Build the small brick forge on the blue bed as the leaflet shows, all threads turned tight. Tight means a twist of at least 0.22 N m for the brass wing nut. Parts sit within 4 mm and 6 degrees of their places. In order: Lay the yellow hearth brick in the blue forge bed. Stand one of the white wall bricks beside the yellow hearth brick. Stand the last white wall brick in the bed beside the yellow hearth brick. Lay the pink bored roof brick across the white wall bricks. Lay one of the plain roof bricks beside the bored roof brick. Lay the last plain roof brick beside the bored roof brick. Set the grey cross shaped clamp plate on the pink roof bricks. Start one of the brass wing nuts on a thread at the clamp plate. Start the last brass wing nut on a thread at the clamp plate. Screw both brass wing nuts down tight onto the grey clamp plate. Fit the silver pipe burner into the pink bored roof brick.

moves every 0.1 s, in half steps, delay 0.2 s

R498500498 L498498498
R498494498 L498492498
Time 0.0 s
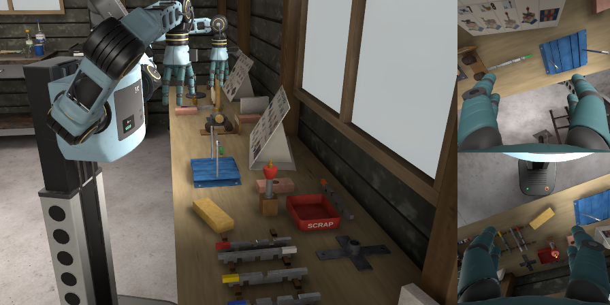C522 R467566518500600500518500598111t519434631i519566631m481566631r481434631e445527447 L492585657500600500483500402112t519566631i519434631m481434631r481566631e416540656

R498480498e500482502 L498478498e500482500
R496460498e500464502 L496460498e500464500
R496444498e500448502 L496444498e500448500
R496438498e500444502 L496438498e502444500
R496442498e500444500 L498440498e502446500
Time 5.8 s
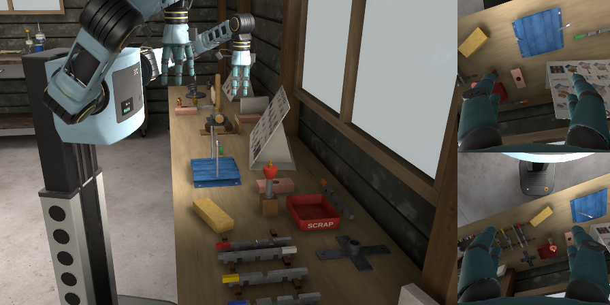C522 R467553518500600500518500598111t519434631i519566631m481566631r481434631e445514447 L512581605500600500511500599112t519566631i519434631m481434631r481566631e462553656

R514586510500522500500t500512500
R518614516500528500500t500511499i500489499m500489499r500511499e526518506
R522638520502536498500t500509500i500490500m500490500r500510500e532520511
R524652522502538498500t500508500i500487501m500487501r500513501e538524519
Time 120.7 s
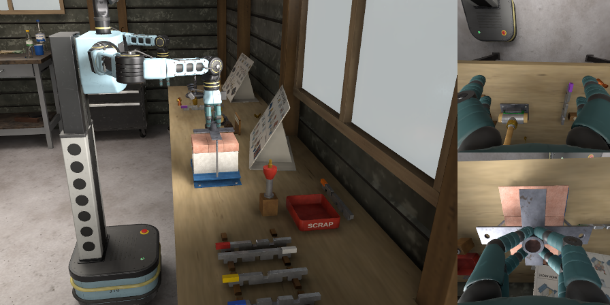C522 R487619615503600498486502599000t519492629i519508629m481513631r481486631e421559574 L414617800500600500484500599112t519579624i519422624m481422624r481579624e338559810

R498516502
R498520500
R496520500
R496520500
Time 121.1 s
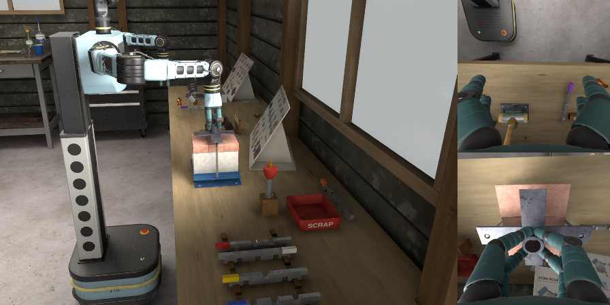C522 R487622615503600498486502599000t519492629i519508629m481513631r481485631e422559574 L414617800500600500484500599112t519579624i519422624m481422624r481579624e338559810

R498518500
R498512500
R498506498
hold
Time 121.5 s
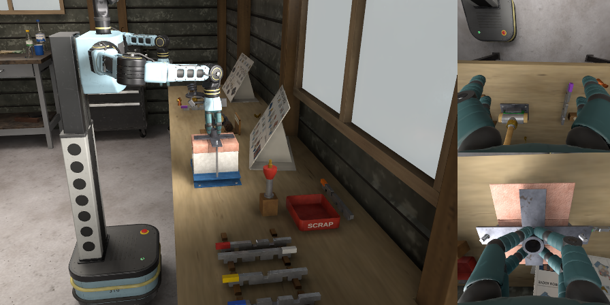C522 R487626616503600498486502599000t519492629i519508629m481513631r481485631e422560574 L414617800500600500484500599112t519579624i519422624m481422624r481579624e338559810

hold
hold
R498502500i500490495 L514508484500496500500t500492505i500505504m500506504r500493505
Rt499500499i500495497m500490495r500511495 L531518466500490500500t500486507i500511507m500512507r500487507
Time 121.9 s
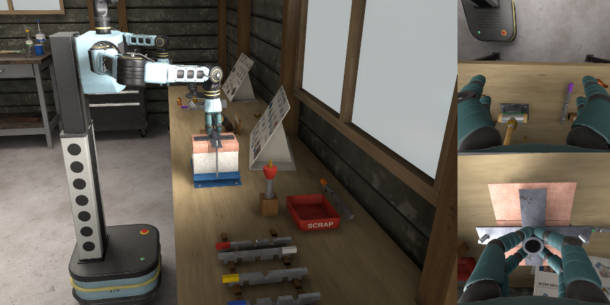C522 R487626615503600498486502599000t519493629i519508629m481513631r481486631e422560574 L414617800500600500484500599112t519579624i519422624m481422624r481578624e338559810

R498500500t499491502i500507501m500501499r500500499 L559534439500482500500t500486507i500512507m500512507r500487507
R498498498t499485502i500514502m500509500r500493500 L579544421500476500500t500488504i500513505m500512505r500486504
Rt500485502i500516502m500510500r500492500 L587548413500474498500t500489501i500512502m500511502r500489502
R496492498t500488501i500515502m500510500r500492500 L585548413498476498500t500487500i500510501m500512501r500486501
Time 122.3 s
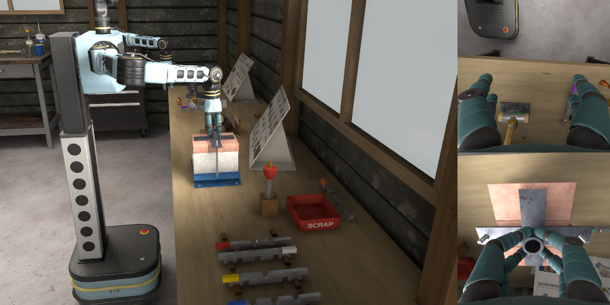C522 R487626616503600498487502599016t518483631i519515630m481517631r481482631e422560574 L423623791499600501475499597112t519563631i519435631m481435631r481564631e349560814

R494476502t500496500i500507501m500505500r500495500 L571540425498478498500t500489500i500512500m500512500r500488500
R492456506i500502500r500498500 L553532441498484498500t500488500i500512500m500511500r500488500
R482434520t500502500i500499500m500499500 L533518461500488498500t500488500i500512500m500511500r500489500
R469424536r500501500 L518510478t500488500i500512500m500511500r500489500
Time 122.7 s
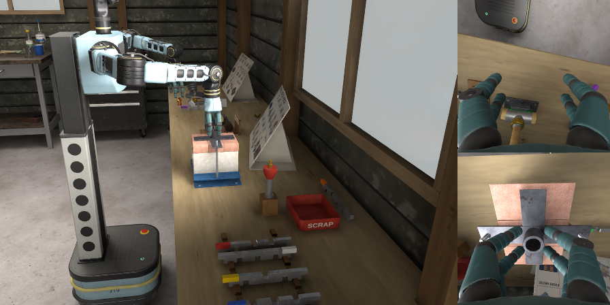C522 R486623616503600498487502599032t518475631i519524631m481524631r481476631e421560574 L434629781499600500464500593088t519550631i519446631m481447631r481551631e368562816

R447436563500500502500e502482502 Lt500488500i500512500m500511500r500489500
R429458581502500504500m500501500e506482506 Lt500488500i500512500m500511500r500489500
R425482587t500503499i500494499m500495499r500505499 L500500500t500488500i500512500m500511500r500489500
R429498583502500506500t500502500i500498500m500498500r500502500 Lt500488500i500512500m500512500r500488500
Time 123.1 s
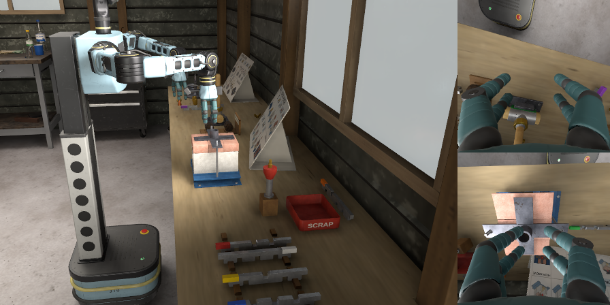C522 R480613624503600498487502599030t519477631i519523631m481523631r481477631e421557574 L437630778500600500462500592060t519535631i519460631m481459631r481539631e371563816

R443504567t500504499i500494499m500494499r500506499 Lt500489500i500512500m500512500r500488500
R455506551502500504500t500499500i500500501m500501500r500499500 Lt500495500i500512500m500512500r500488500
R471504532t500500501m500501501r500499501 Lt500496500i500505500m500507500r500494500
R480502518t500499501r500498501 Li500506500m500506500r500495500
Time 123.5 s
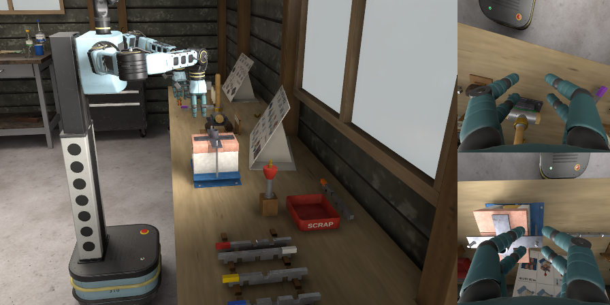C522 R469613636501600499487501599023t519480630i519519631m481520630r481480630e423556575 L437631778500600500462500592032t519522631i519474631m481473632r481525631e372563816

Ri500501500 Lt500496499i500504499m500504499r500496499
Lt500492497i500513496m500513496r500487496
R498500500 Lt500501500i500502500m500502500r500499500
Lt500503501
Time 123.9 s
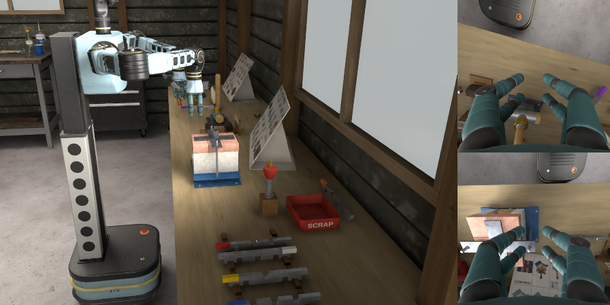C522 R468613638500600499487501599025t519479631i519521631m481521631r481479631e424556576 L437631778500600500462500592023t519518630i519480630m481479631r481520631e372563816

hold
hold
Lm500499500
Li500499500
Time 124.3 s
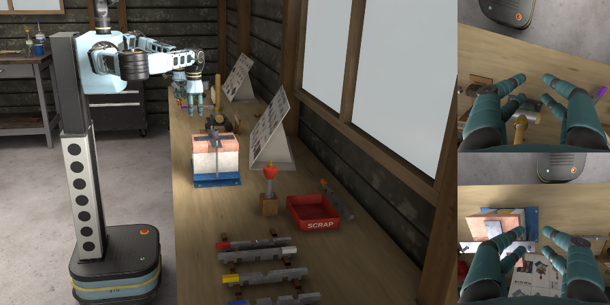C522 R468613638500600499487501599025t519479631i519521631m481521631r481479631e424557576 L437631778500600500462500592026t519521631i519479631m481479631r481521631e372563816

hold
R500500498
hold
hold
R498498498
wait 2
B502502500
B506507500
B513514500
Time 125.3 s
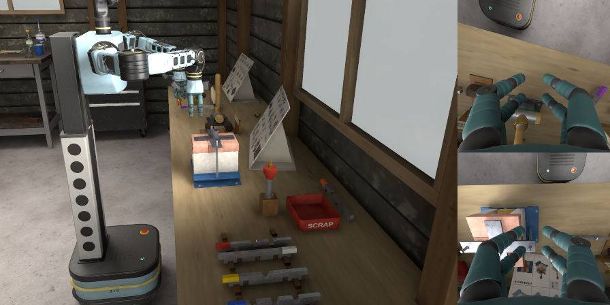C522 R468613638500600499487501599025t519479631i519521631m481521631r481479631e424557576 L437631778500600500462500592026t519521631i519479631m481479631r481521631e372563816

B521522500
B528529500
R502500508 B533535500
B538541500
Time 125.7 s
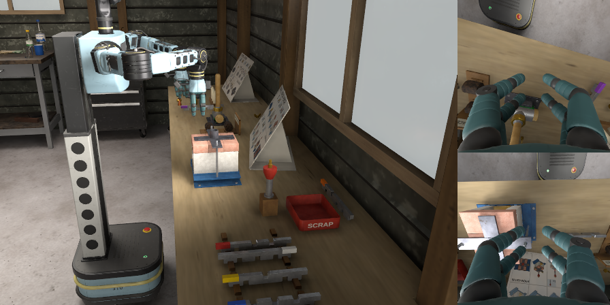C522 R474613647500600500487500599025t519479631i519521631m481521631r481479631e430557585 L443630787500600500462500592026t519521631i519479631m481479631r481521631e378563825

B543545500
B546549499
B548551499
B549552500
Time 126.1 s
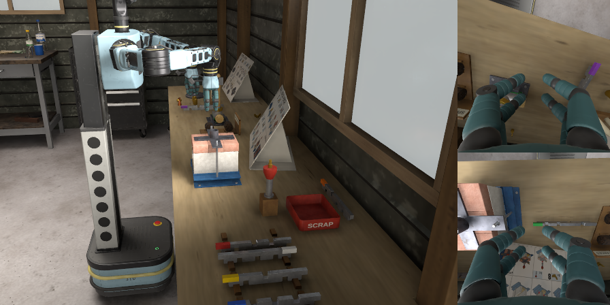C522 R487613665500600500487500599025t519479631i519521631m481521631r481479631e445557606 L456630804500600500462500592026t519521631i519479631m481479631r481521631e393563846

B549552500
B548551500
B546548500
B542544500
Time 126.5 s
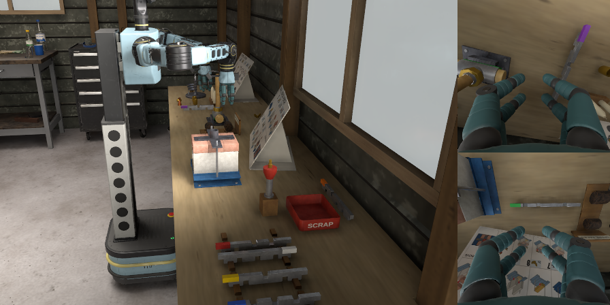C522 R504613689500600499487501599025t519479631i519521631m481521631r481479631e461557630 L473631829500600500462500592026t519521631i519479631m481479631r481521631e410563870

B538540500
B533535500
B527529500
B520521500
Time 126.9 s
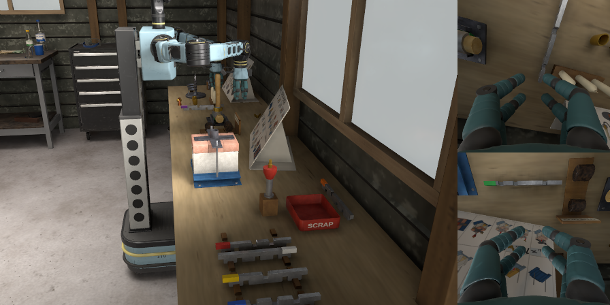C522 R519613711500600499487501599025t519479631i519521631m481521631r481479631e475557649 L489631851500600500462500592026t519521631i519479631m481479631r481521631e423563889

B513514500
hold
hold
hold
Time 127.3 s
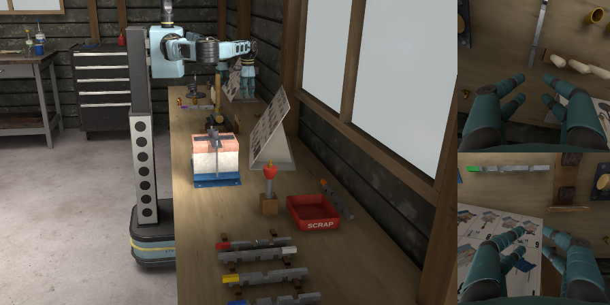C522 R525613719500600499487501599025t519479631i519521631m481521631r481479631e479557656 L494631859500600500462500592026t519521631i519479631m481479631r481521631e428563897

R504506512500486500500 L514504482 B500501500
R517516534500470500500 L535516467
R529528560500448500500 L565528445
R537536579500432500500 L585534425
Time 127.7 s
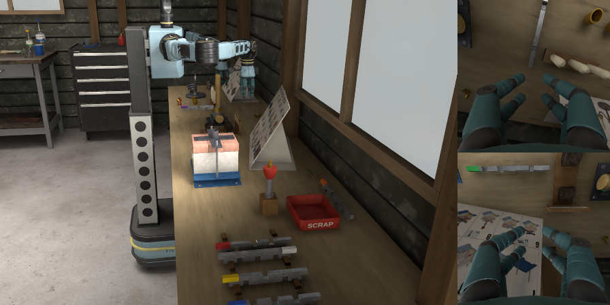C522 R524614719500600500483500599025t519479631i519521631m481521631r481479631e481557658 L494631857500600500462500592026t519521631i519479631m481479631r481521631e431564896

R541542589500418500500 L598538402500502498500
R544546599502408500500 L606540390
R546550605502402498500e571514595 L610544386500502498500e639530418
R546556609502400498500e566518601 L612544386
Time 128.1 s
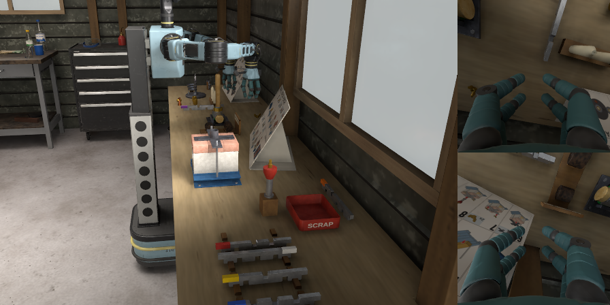C522 R531620732500600499448501586025t519479631i519521631m481521631r481479631e493558669 L508637845499600500462499593026t519521631i519479631m481479631r481521631e451568890

R548568609502402498500 L612546386500502498500
R546578603502406498500 L610544388
R537586587502420498500 L602540396
R529590568502436498500 L591536407
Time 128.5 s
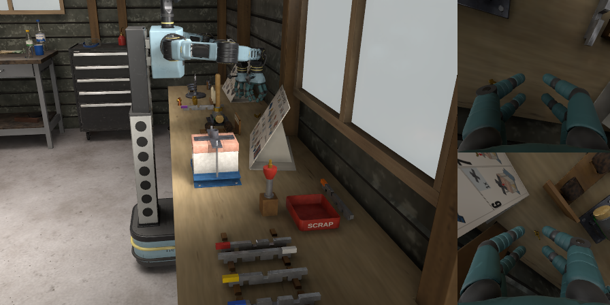C522 R540631751499600500408500540025t519479631i519521631m481521631r481479631e503562686 L529645825499600501463499593026t519521631i519479631m481479631r481521631e472574873

R517582544502458498500 L571528425
R508568524502476498500 L553520441e535512417
R502544510 L533512463500502496500e523504444
R500524504 L520506480
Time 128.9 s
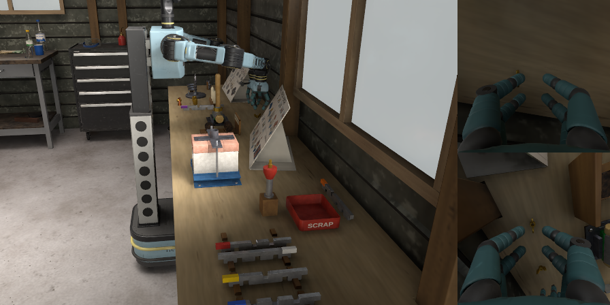C522 R544645760499600500401499511025t519479631i519521631m481521631r481479631e505570697 L542651812499600501463499593026t519521631i519479631m481479631r481521631e482578856

R498512500
hold
R498500500
hold
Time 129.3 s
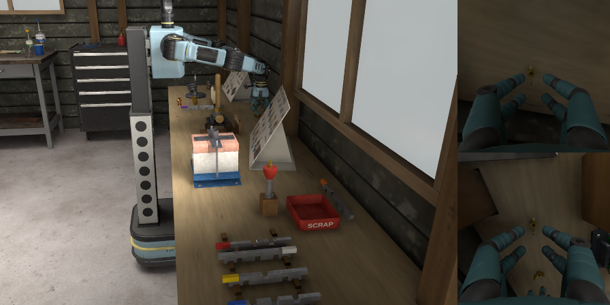C522 R544648761500600500400500510025t519479631i519521631m481521631r481479631e505571698 L545651809500600501464499593026t519521631i519479631m481479631r481521631e484578852

hold
hold
R498520500
R496542500498502500500
R496564500
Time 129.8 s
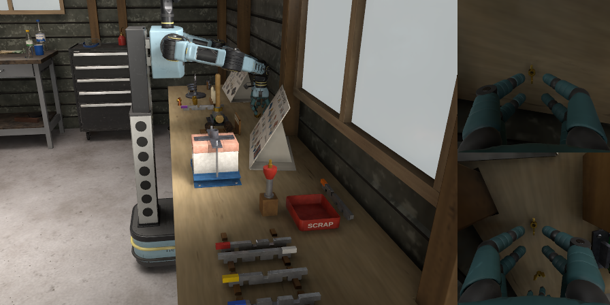C522 R544649761500600501401500510025t519479631i519521631m481521631r481479631e505571698 L545651809500600501464500593026t519521631i519479631m481479631r481521631e484578852

R496570500e498530526
R498564500500500498500
R498552500
R498536498
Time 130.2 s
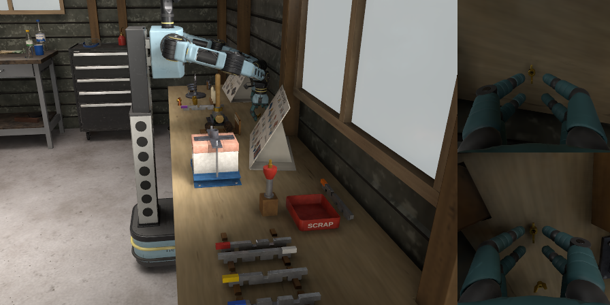C522 R544660761500600500401500511025t519479631i519521631m481521631r481479631e505576701 L545651809500600501464500593026t519521631i519479631m481479631r481521631e484578852

R498520500
hold
hold
hold
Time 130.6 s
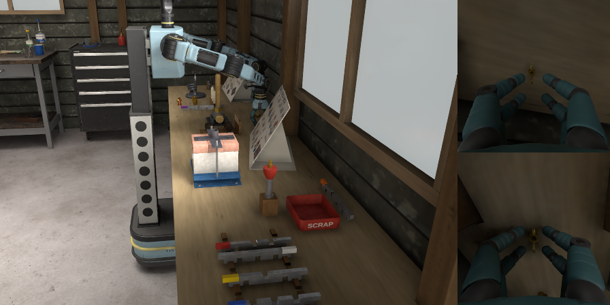C522 R544664761500600500401500511025t519479631i519521631m481521631r481479631e505578702 L545651809500600501464500593026t519521631i519479631m481479631r481521631e484578852

hold
Rt500505500i500495500m500495500r500506500
hold
Rt500505500i500495500m500494500
Rt500505500i500495500m500494500r500506500
Rt500505500i500495500m500495500r500506500
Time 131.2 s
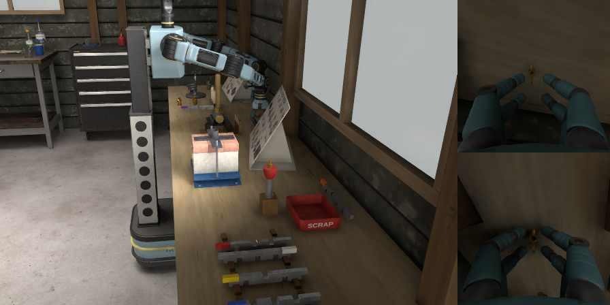C522 R544664761500600500401500511018t519483631i519517631m481518631r481483631e505578702 L545651809500600501464500593026t519521631i519479631m481479631r481521631e484578852

Rt500505500i500495500m500494500r500506500
Rt500505500i500495500m500494500r500506500
Rt500505500i500495500m500494500r500506500
Rt500505500i500495500m500494500r500506500
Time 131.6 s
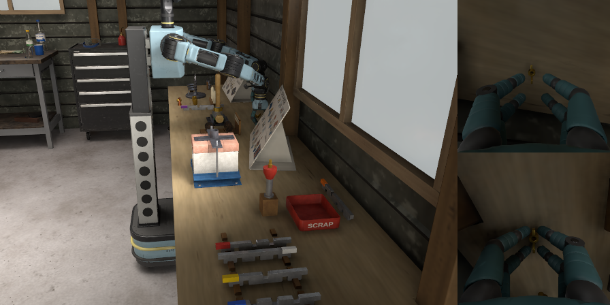C522 R544664761500600500401500511006t519489631i519511631m481511631r481490631e505578702 L545651809500600501464500593026t519521631i519479631m481479631r481521631e484578852

Ri500494500m500499500r500501500
Rt500504497i500493496m500492496r500508496
Rt500509495i500486492m500485492r500515492
Rt500513492i500480488m500479488r500521488
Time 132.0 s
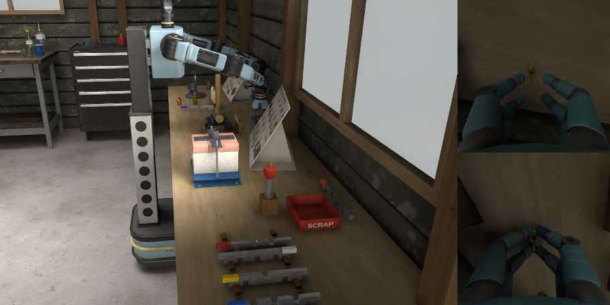C522 R544664761500600500401500511001t519492632i519509632m481509632r481492632e505578702 L545651809500600501464500593026t519521631i519479631m481479631r481521631e484578852

Rt500512494i500481490m500480489r500520489
R496490498i500482491 L496506496
R498474498m500481490 L494522492498500500500
R496446498500498500500 L492540490
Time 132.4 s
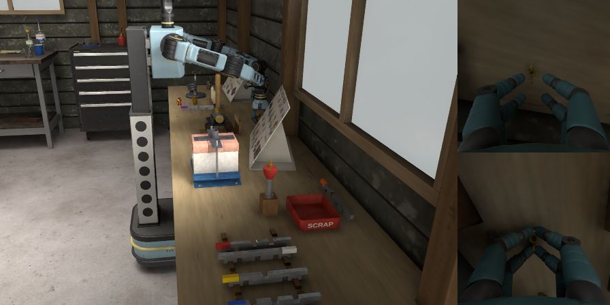C522 R544664761500600500401500511000t519493630i519508631m481508631r481493631e505578702 L545652809500600501464500593026t519521631i519479631m481479631r481521631e484578852

R496416496500496500500 L494554492
R488388492500486500500 L496556496
R478366482500474500500e499430450 L496548498
R464354469500454500500 L496534500
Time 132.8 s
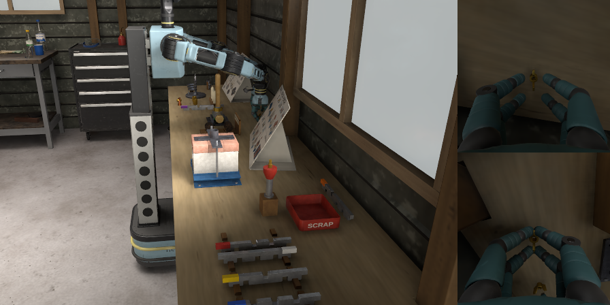C522 R543650760501600500400501507000t519493630i519508631m481508631r481493631e505573698 L545660808500600500464500593026t519521631i519479631m481479631r481521631e484582849

R449352455500434502500 L498520500
R435362445498418502500
R427378437498408502500
R427396437498406502500
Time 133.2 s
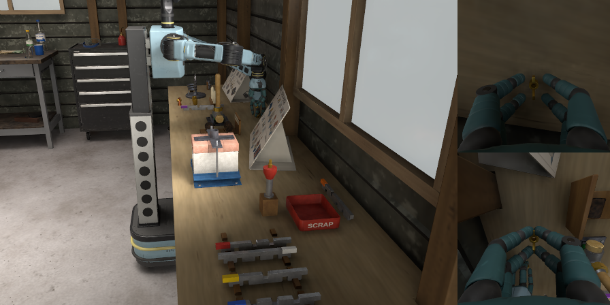C522 R537630754501600501403501477000t519493630i519508631m481508631r481493631e503561686 L544664808500600500464500593026t519521631i519479631m481479631r481521631e483584847

R433412443498412502500
R441428451498424502500e465474447
R453444463498440502500e471474460
R466462475498458502500e480482472
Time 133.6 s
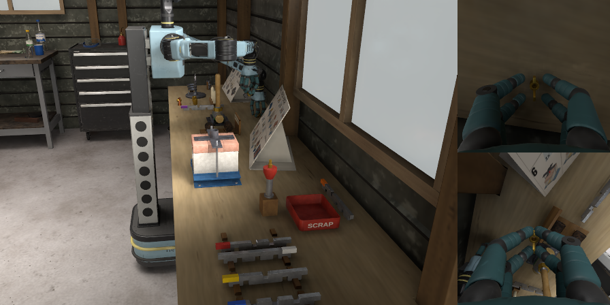C522 R526614745501600500425501434000t519493630i519508631m481508631r481493631e496556674 L545664808500600500464500593026t519521631i519479631m481479631r481521631e483584847

R480476484500474502500
R490488492
hold
hold
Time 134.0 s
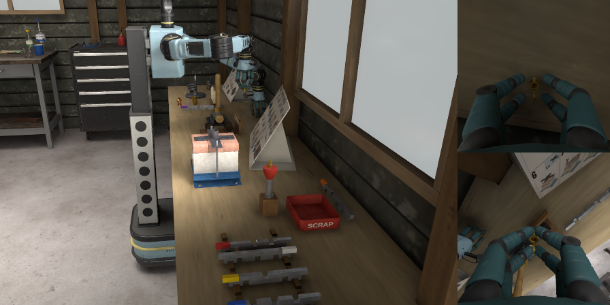C522 R522609741501600501439501421000t519493630i519508631m481508631r481493631e493553670 L545664808500600500464500593026t519521631i519479631m481479631r481521631e483584847

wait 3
L496498502
L496498504
hold
hold
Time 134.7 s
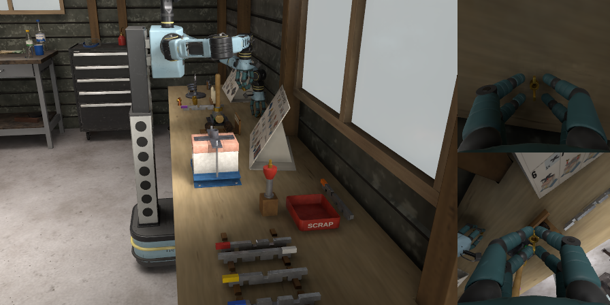C522 R522609741500600501439501421000t519493630i519508631m481508631r481493631e493553670 L544664808500600500464500593026t519521631i519479631m481479631r481521631e483584848

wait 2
Lt500495500i500505500m500505500r500495500
Rt500510495m500480489
Lt500495500i500505500m500505500r500494500
Lt500494500i500505500m500505500r500494500
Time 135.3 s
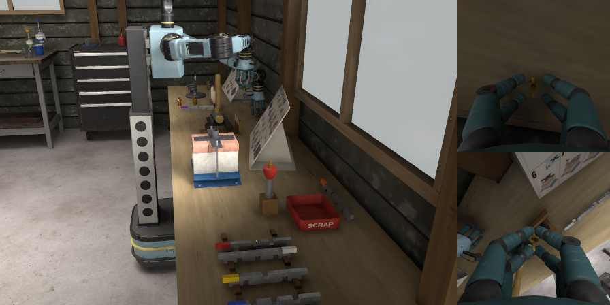C522 R522609741500600501439501421000t519493630i519508631m481508631r481493631e493553670 L544664808500600500464500593023t519519631i519481631m481481631r481519631e483584848

Lt500495500i500505500m500505500r500495500
Lt500495500i500505500m500505500r500495500
Lt500494500i500505500m500505500r500494500
Lt500495500i500505500m500505500r500494500
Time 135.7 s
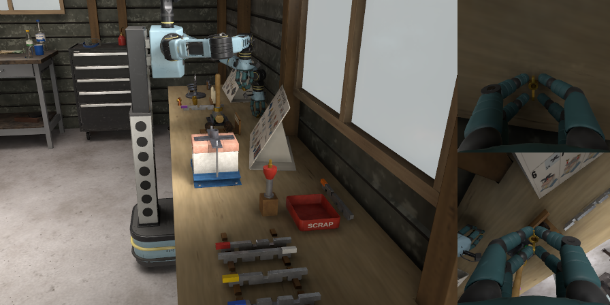C522 R522609741500600501439501421000t519493630i519508631m481508631r481493631e493553670 L544664808500600500464500593010t519513631i519486631m481486631r481513631e483584848

Lt500494500i500505500m500505500r500494500
Lt500497500i500503500m500505500r500495500
Lt500496498i500505497m500505497r500495497
L498500500t500492495i500513493m500512493r500488493
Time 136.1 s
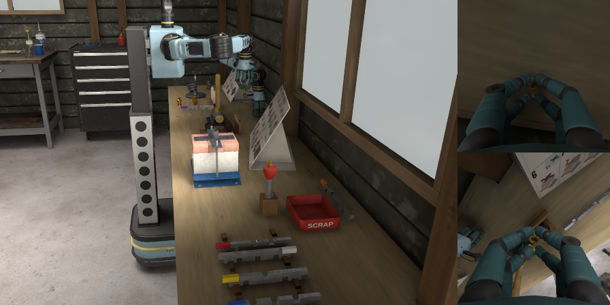C522 R522609741500600501439501421000t519493630i519508631m481508631r481493631e493553670 L544664808500600500464500593002t519508632i519490632m481490632r481508632e483584848

Lt500488493i500520489m500519489r500481489
hold
L498488500m500518491
L498472502
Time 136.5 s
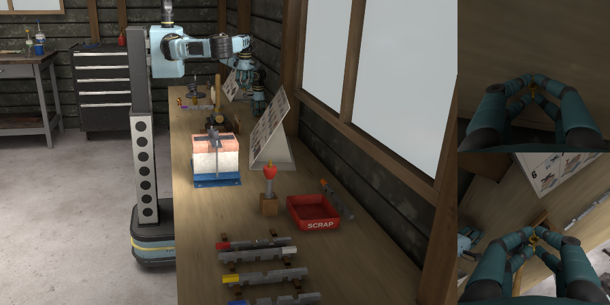C522 R522609741500600501439500421000t519493630i519508631m481508631r481493631e493553670 L545664808500600500464500593000t519506630i519491631m481492630r481507631e483584848

L496442502500496500500
L494412502500492500500
L488382504500478500500e503446540
L478358506500458500500e499436548
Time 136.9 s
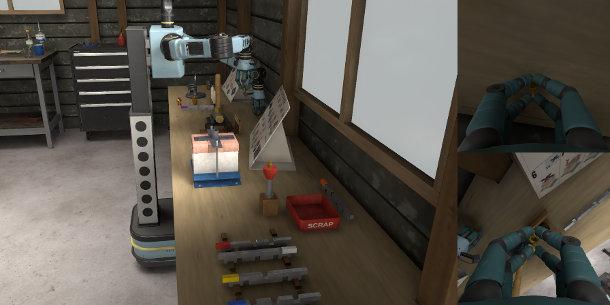C522 R522609741500600501439501421000t519493630i519508631m481508631r481493631e493553670 L544659808500600500463500593000t519506630i519491630m481492630r481507631e483581850

L468352510500434500500e493436552
L460364513500414502500e487446548
L454386513500400502500e483458544
L452406513500394502500e483462540
